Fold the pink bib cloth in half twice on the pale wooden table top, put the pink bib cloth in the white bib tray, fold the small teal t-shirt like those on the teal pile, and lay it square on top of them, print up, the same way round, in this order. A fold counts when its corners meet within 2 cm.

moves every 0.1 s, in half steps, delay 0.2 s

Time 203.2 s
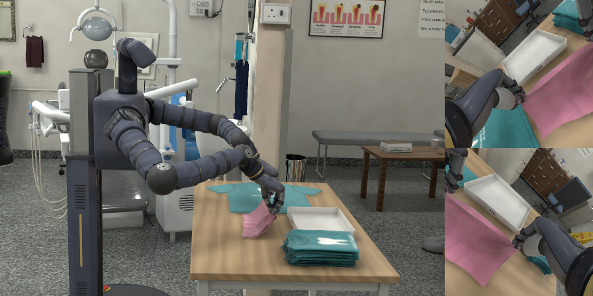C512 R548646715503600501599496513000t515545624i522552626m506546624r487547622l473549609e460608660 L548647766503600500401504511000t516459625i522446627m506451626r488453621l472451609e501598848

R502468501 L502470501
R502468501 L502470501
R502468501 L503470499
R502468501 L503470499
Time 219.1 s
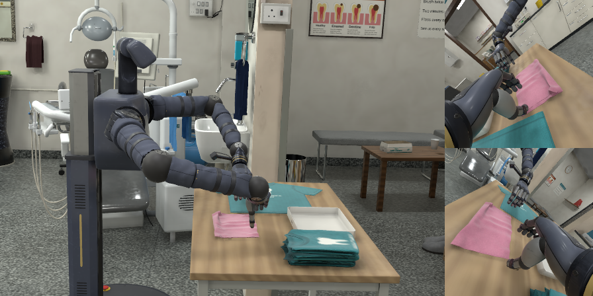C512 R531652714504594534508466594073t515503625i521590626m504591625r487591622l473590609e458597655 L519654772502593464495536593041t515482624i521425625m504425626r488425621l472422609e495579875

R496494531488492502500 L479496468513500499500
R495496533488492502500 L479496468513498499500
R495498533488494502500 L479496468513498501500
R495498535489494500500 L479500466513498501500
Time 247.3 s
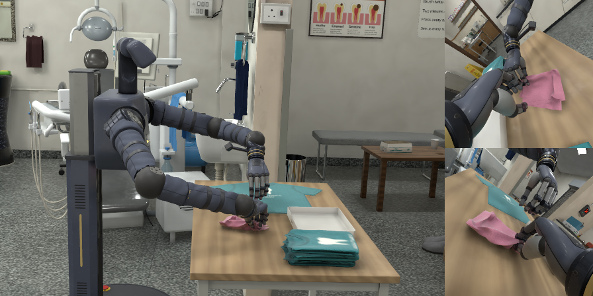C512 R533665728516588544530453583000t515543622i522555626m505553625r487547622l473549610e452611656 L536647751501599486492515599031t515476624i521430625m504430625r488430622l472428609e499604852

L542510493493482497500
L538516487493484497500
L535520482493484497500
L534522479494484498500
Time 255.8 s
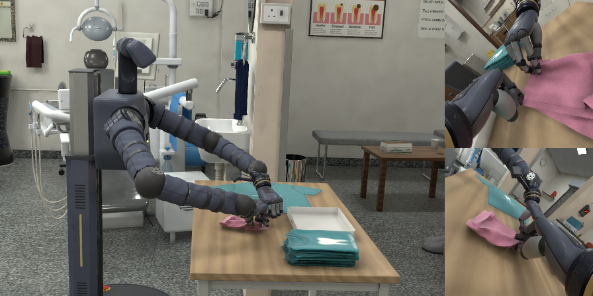C512 R533665728516588544530453583000t516543623i523554627m504553626r487547622l473549610e452611656 L548669742508597476468526591000t521456580i518455623m506456574r490460566l477461560e495617842

hold
hold
hold
hold
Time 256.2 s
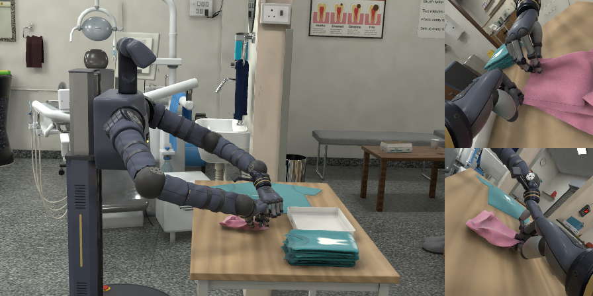C512 R533665728516588544530453583000t516543623i523554627m504553626r487547622l473549610e452611656 L548669742508597476468526591000t521456580i518455623m506456574r490460566l477461560e495617843

L502496501
L504494500
L507492499
L507490499
L505488498
L502488496
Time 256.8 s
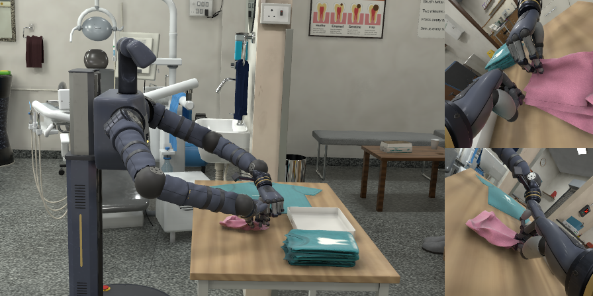C512 R533665728516588544530453583000t516543623i523554627m504552626r487547622l473549610e452611656 L549668742508597476468526591000t521456580i518455623m506456574r490460566l477461560e496617842

L499488491
L495488485
L493492484
L491494485
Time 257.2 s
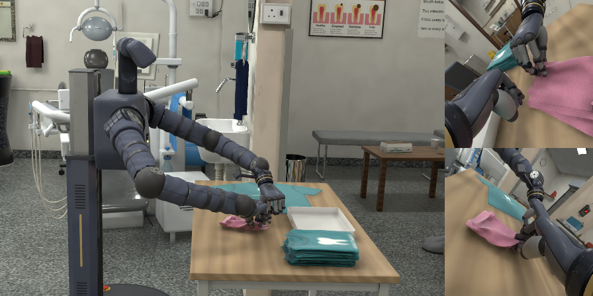C512 R533665728516588544530453583000t516543623i523554627m504552626r487547622l473549610e452611656 L549665741509597475468526591000t521456580i518455623m506456574r490460566l477461560e496615841

L492500488
L491506490
L490514492
L491516494
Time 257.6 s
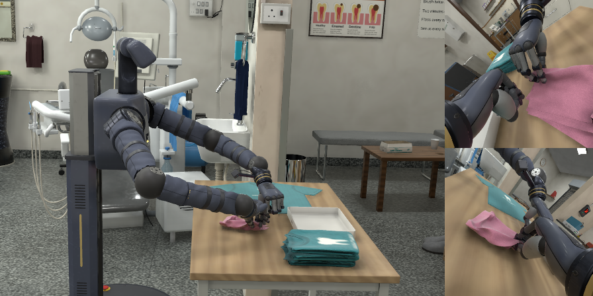C512 R533665728516588544530453583000t516543623i523554627m504552626r487547622l473549610e452611656 L548665738508597476468526591000t521456580i518455623m506456574r490460566l477461560e496615839

L494514500
L497512501
L497510501
L498508499
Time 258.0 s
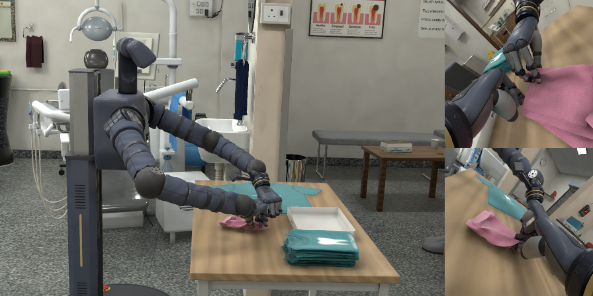C512 R533665728516588544530453583000t516543623i523554627m504552626r487547622l473549610e452611656 L546668737508597476468526591000t521456580i518455623m506456574r490460566l477461560e496617839

hold
hold
hold
R500500500500502500500 Li499497501
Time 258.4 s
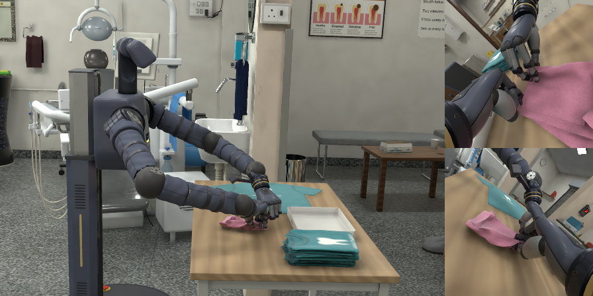C512 R533665728516588544530453583000t516543623i523554627m504552626r487547622l473549610e452611656 L546669737509597475468526591000t521456580i518455623m506456574r490460566l477461560e495617838

R499500497503504499500
R498502495503504499500 Li499496501
R499502493503504499500 L500504500i499496501
R499502493503506499500 Li499495501
R499502493503508499500
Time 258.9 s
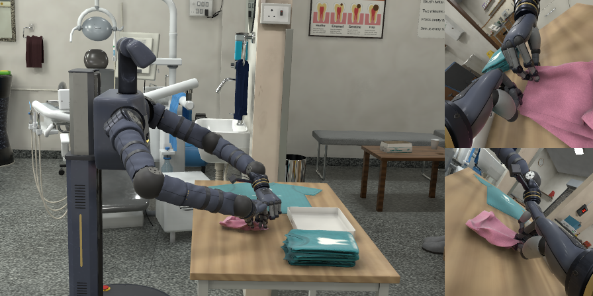C512 R533666727518588545532452581000t516543623i523554627m504553626r487547622l473549610e450611656 L546669737509597475468526591000t521456580i518454624m506456574r490460566l477461560e495617838

R499500493503508499500
R497502492503508499500 Li499495502
R497502490503508499500i496477489 Li499494502
R497502490503508499500
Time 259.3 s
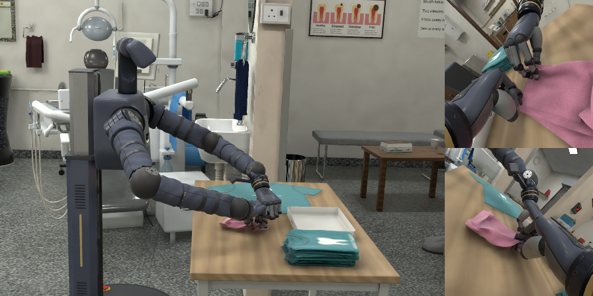C512 R532666726521586546536450578000t516543623i523554627m504553626r487547622l473549610e448611654 L546669737508597475468526591000t521456580i517454624m506456574r490460566l477461560e495617838

R497502492503508499500
R496502494503506499500
R498500495503506499500 Li500501500
R500500496 Li500502499
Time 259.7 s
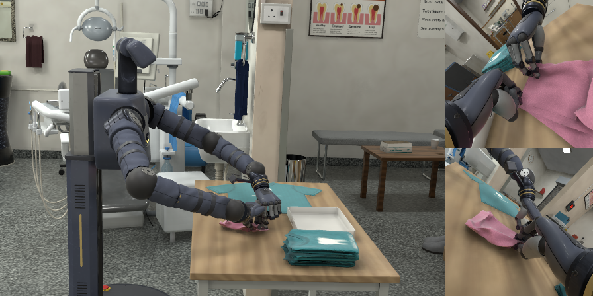C512 R532666724525585546540448575000t516543623i523554627m504553626r487547622l473549610e445611654 L546669737508597475468526591000t521456580i517448626m506456574r490460566l477461560e495617838

Li500504499
hold
Li501505498
Li501506498
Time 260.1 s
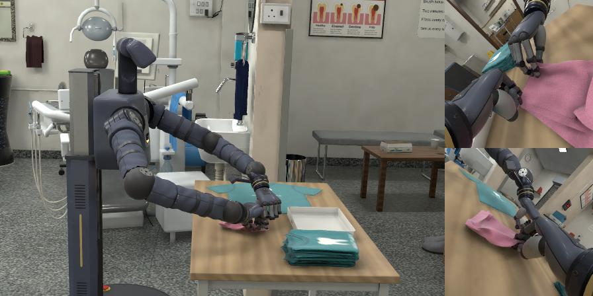C512 R532666723526585546541447574000t516543623i523554627m504553626r487547622l473549610e444611653 L546669737508596475468526591000t521456580i516448626m506456574r490460566l477461560e495617838

Li501506498
Li501507498
Li501506498
Rt502520490i497486493m500495496r500505500l499505500
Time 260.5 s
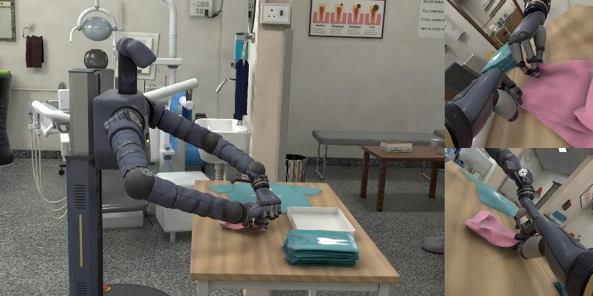C512 R532666723526585547541447574000t516543623i523554627m504553626r487547622l473549610e444611653 L546669736508596475468526591000t521456580i517450625m506456574r490460566l477461560e495617838

Rt500498499i498505499m500508499r500513501l498514501
Rt499482502i499514500m500515500r500521500l499520500
Rt500478502i499516500m501516500l501518500
Rt500480502i499513499 Li500502499
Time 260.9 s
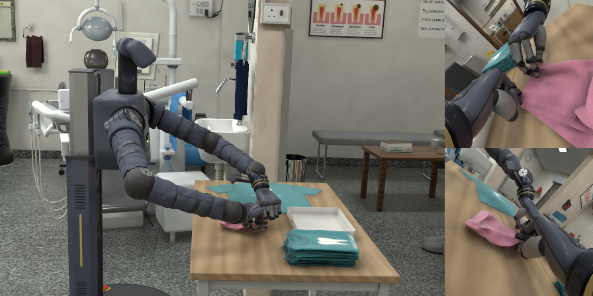C512 R532666723526585546541447574000t515543622i522558626m503557625r487555622l471557610e444611653 L546669737508597475468526591000t521456580i518455624m506456574r490460566l477461560e495617838

Rt500492500i499504499m500504500r500505500l501505499
Rt500498500 Li500501500
Ri500499500 Li499498501
Li499500500
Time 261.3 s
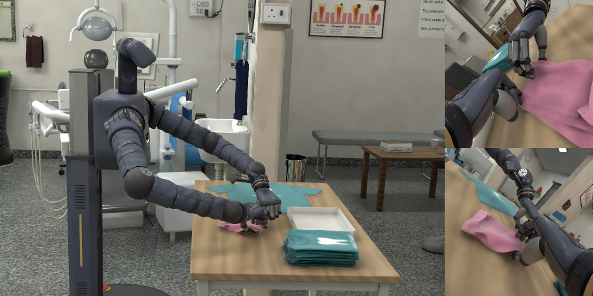C512 R532666723526585546541447574032t515524624i521571625m504571625r487570622l472572609e444611653 L546669737509597475468526591000t521456580i518456623m506456574r490460566l477461560e495617838

Li500498500
hold
Rt500499501
hold
R500500500 Li499496502
R499496497 Li499497501
R497492497t500498500
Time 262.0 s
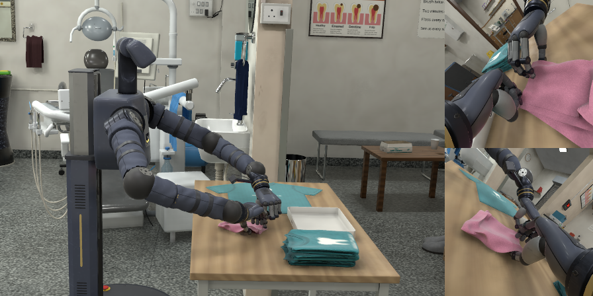C512 R532666723526585546541447574031t515524625i521570625m504570625r487571622l472572609e444611653 L546669737509597475468526591000t521456580i518455624m506456574r490460566l477461560e495617838

R498486495t500499500 Li499496501
R497480492t500500499
R494476489 Li499496501
R493474486
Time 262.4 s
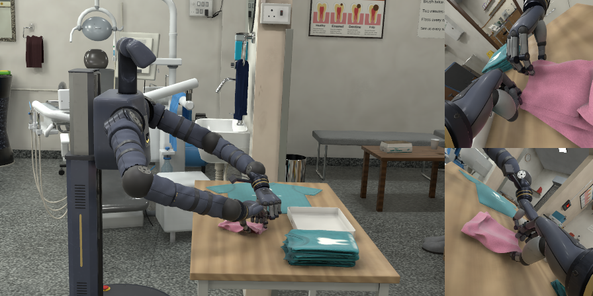C512 R531663722526585546541447574032t515523625i521570625m504570625r487571622l472572609e443608652 L546669737509597475468526591000t521456580i517453624m506456574r490460566l477461560e495617838

R495470487 Li499497501
R495470487
R495470487 Li499498501
R493472486
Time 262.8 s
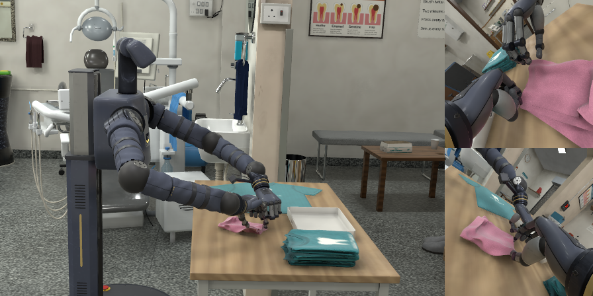C512 R529657719526585546541447574032t515523624i521570625m504570625r487571622l472572609e440604650 L546669737509597475468526591000t521456580i517452624m506456574r490460566l477461560e495617838

R492476488497500503500
R489480491491500505500 Li500499500
R483482493487500505500
R478484491486498507500 Li500499500
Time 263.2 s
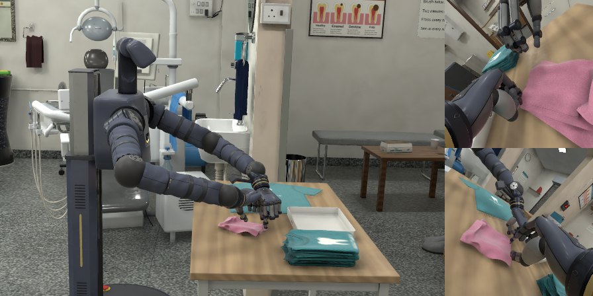C512 R527651716525587544542450576032t515523624i521570625m504570625r487571622l472572609e438599648 L546669737509597475468526591000t521456580i517452625m506456574r490460566l477461560e495617838

R475484492485498509500
R473486493485500509500
R472488495488500508500 Li500501500
R473492498489498506500 Li500501499
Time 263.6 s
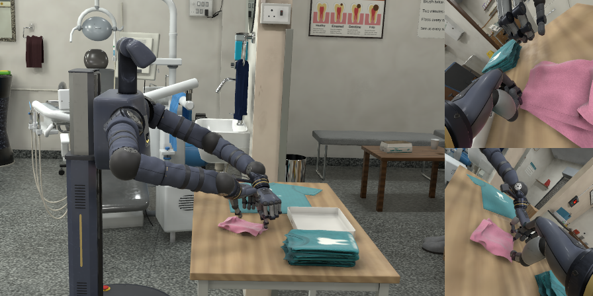C512 R521648714519592534545461581032t515523624i521570625m504570625r487571622l472572609e434593647 L546669737509597475468526591000t521456580i517451624m506456574r490460566l477461560e495617838

R479496498491498505500 Li500503499
R487498499494500504500 Li501504498
R494498500 Li501505498
R498500499 Li501505498
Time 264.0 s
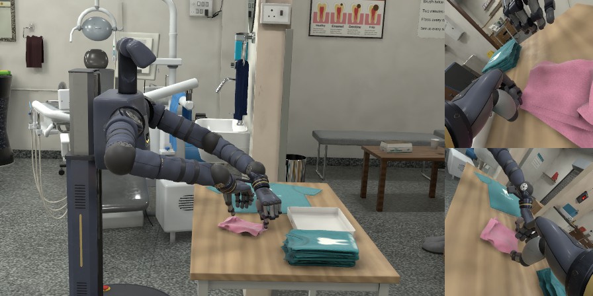C512 R517647713515595527546469583032t515523624i521570625m504570625r487571622l472572609e432590646 L546669737509597475468526591000t521456580i517452624m506456574r490460566l477461560e495617838

Li501505498
Li501505498
Li501505498
hold
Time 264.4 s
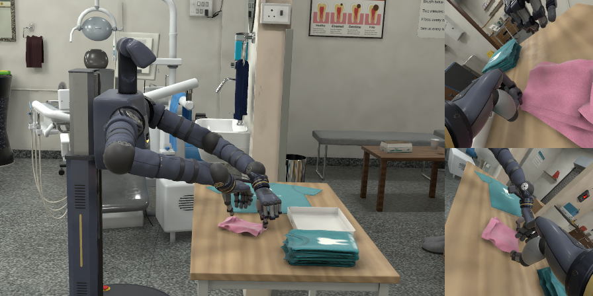C512 R516647713515595527546469583032t515523624i521570625m504570625r487571622l472572609e432590646 L546669737509597475468526591000t521456580i518457622m506456574r490460566l477461560e495617838

Li500503499
Li500502499
R502500501t500504500i500495500m500495500r500494500l500495500
R506502502500498500500
R510504502i500495500m500495500r500494500l500495500
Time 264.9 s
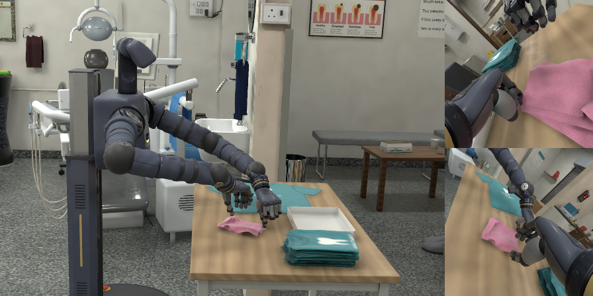C512 R516647713515595527546469583031t515524624i521569625m504569626r487570622l472571609e432590646 L546669737509597475468526591000t521456580i519461621m506456574r490460566l477461560e495617838

R514508502497500501500t500503501i500495500m500494500r500494500l500495500 Li499500500
R518510503t500503500i500495500m500495500r500494500l500495500
R521514506497498501500t500504500i500495500m500494500r500494499l500495500 Li500499500
R522516505495498502500t500505500i500495500m500494500r501494499l500495500
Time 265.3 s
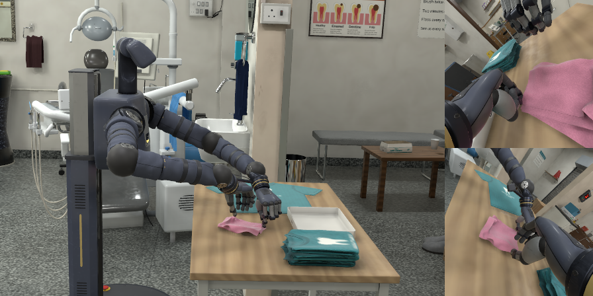C512 R519649714514595526545470584019t515528625i521562625m504562626r487561622l472564609e435593647 L546669737509597475468526591000t521456580i519461621m506456574r490460566l477461560e495617838

R522514505495498502500i500495500m500494500r500494500l500495500
R520514504497498501500t500504500i500495500m500494500r500495500l500495500
R517516505497498501500t500505500i500494500m500494500r500495500l500495500
R517518507497498501500t500505500i500494500l500495500
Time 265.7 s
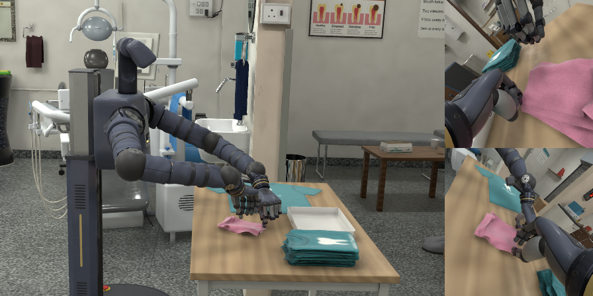C512 R524652715512596524544473586008t515533625i521557626m504555626r487554622l472558609e440596648 L546669737509597475468526591000t521456580i519460621m506456574r490460566l477461560e495617838

R519518506497498501500t500505500 Li500501500
R517518505497498501500t500505500
R517518505t500505500
R517520507t500504499i500497499m500499499
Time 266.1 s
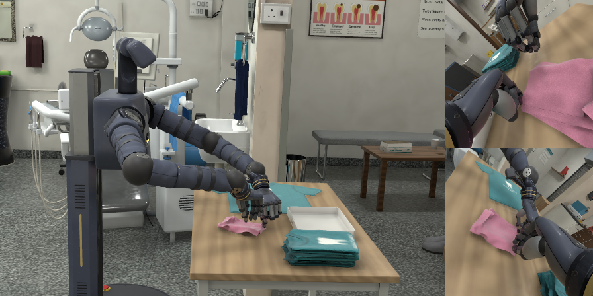C512 R528656716511597522543475587000t515539625i521551626m504551626r488551621l472553609e445600650 L546669737509597475468526591000t521456580i519461621m506456574r490460566l477461560e495617838

R517520507t501514495i499491497m500496498
R513520505t502516493i499490496
R509522504t501509497i500494498m500498499
R507524503t501502499i500497499m500501500
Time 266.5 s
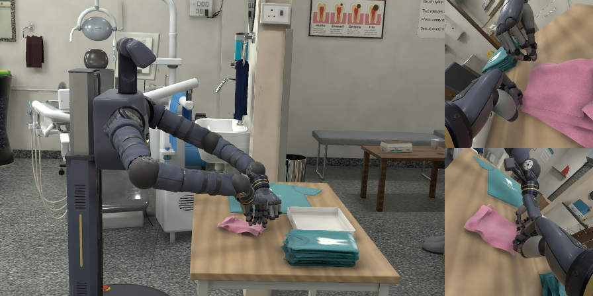C512 R531660717511597522543475587000t515543624i520551626m504549625r488551621l472553609e449603652 L546669737509597475468526591000t521456580i519461621m506456574r490460566l477461560e495617838

R505524504t501501499i500497499
R501524503i500497499
R500522500i500495498m501497500r500496500l500497500 Li500499500
R500518500t502516494i499489495m501494498l501496500
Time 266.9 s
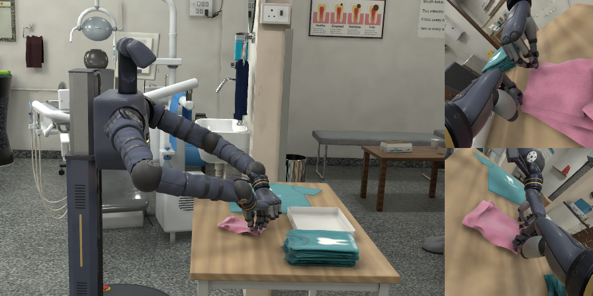C512 R532666718511597522543475587000t515541624i521551626m504550625r488551621l472553609e450605654 L546669737508597475468526591000t521456580i519461621m506456574r490460566l477461560e495617838

R500512500t504528487i498482492m501491496
R500506500t505534482i497480490m501490495
Rl500499500
Ri498479490m501491495 Li500501500
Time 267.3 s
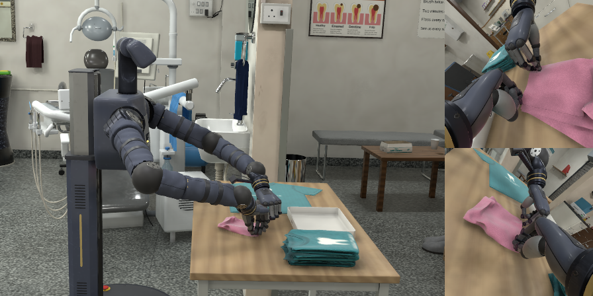C512 R532669718511597522543475587000t514545623i521550626m504547625r488547621l473549609e450607654 L546669737509597475468526591000t521456580i519460620m506456574r490460566l477461560e495617838

hold
Ri497479490
hold
Rt506528484i497478489
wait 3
Rt506528484m503491496
hold
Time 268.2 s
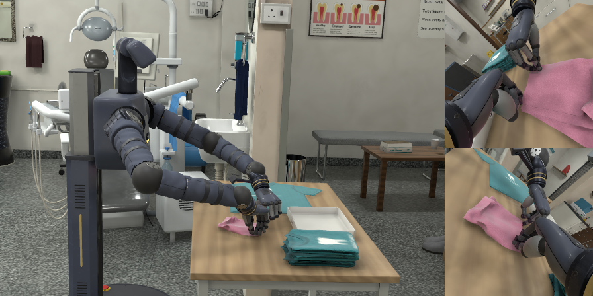C512 R532669718511597522543475587000t513547622i522549625m502546625r488547621l473549609e450607654 L546669737509597475468526591000t521456580i519460621m506456574r490460566l477461560e495617838

Rm503491495 Li499500500
Li499499500
hold
hold
hold
hold
hold
Li500501500
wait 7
Li500499500
hold
Li499499500
hold
hold
Li500501500
hold
hold
hold
hold
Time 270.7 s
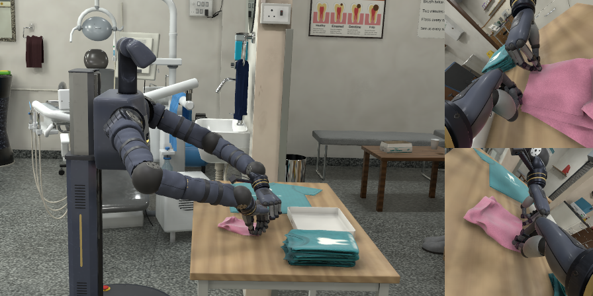C512 R532669718511597522543475587000t513547622i522549625m503546625r488547621l473549609e450607654 L546669737509597475468526591000t521456580i519460621m506456574r490460566l477461560e495617838

hold
hold
hold
Li500499500
hold
Li499499500
hold
hold
Li500501500
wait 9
Li500499500
hold
Li499499500
hold
hold
Li500501500
hold
R500502500500502500500
hold
R499500497500502500500
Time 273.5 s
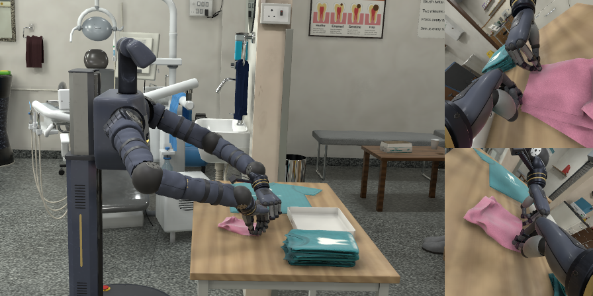C512 R532669718511597522543475587000t513547622i522549625m503546625r488547621l473549609e450607654 L546669737509597475468526591000t521456580i519461621m506456574r490460566l477461560e495617838

R498500495500504500500
R498500495
R498500495500504500500
R496500494500504500500
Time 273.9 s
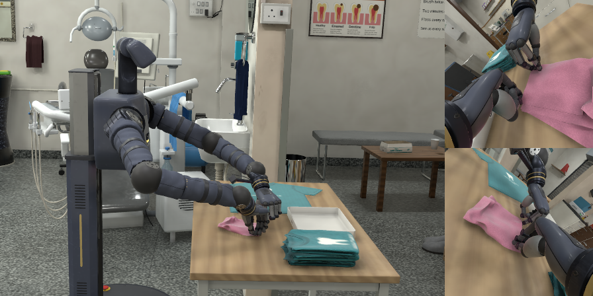C512 R532669717512597522545475586000t513547622i522549625m503546625r488547621l473549609e449606653 L546669737508597475468526591000t521456580i519461621m506456574r490460566l477461560e495617838

R496502494500504500500
R498502495500504500500
R498500495499504502500 Li500499500
R496500494499504502500
